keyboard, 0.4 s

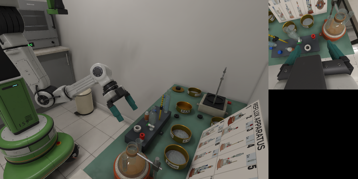R -21 387 505, 58 71 -41, -58 0 -81, 94. Base. Camera 553, 1 47 88, 100 -2 0

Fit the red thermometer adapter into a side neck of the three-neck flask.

> d24 f34 s17 e1 x40
